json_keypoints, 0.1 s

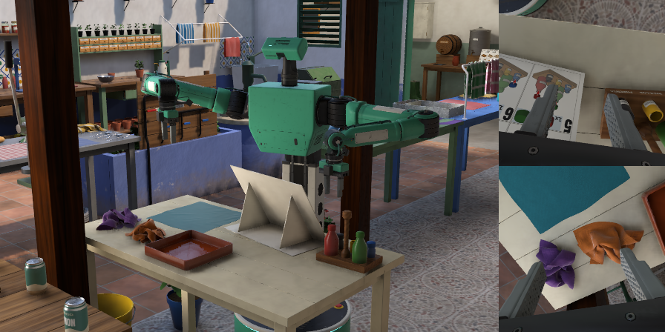R 545 -314 377, -1 0 -100, 56 83 0, 79. L 414 351 200, -1 0 -100, 32 95 0, 50. Base. Camera 2667 1179 887, -86 -45 -24, -47 88 -1
{"right": {"points": [546.0, -314.4, 497.1, 517.3, -355.1, 377.3, 572.2, -273.0, 376.9]}, "left": {"points": [414.8, 351.0, 319.6, 424.8, 384.5, 199.6, 402.4, 318.5, 199.6]}, "base": [0.0, 0.0, 0.000]}

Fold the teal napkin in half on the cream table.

{"right": {"points": [545.2, -315.1, 497.3, 516.5, -355.8, 377.4, 571.4, -273.6, 377.1]}, "left": {"points": [414.1, 350.3, 320.0, 424.1, 383.9, 200.1, 401.7, 318.0, 200.0]}, "base": [-34.9, -49.4, -0.015]}
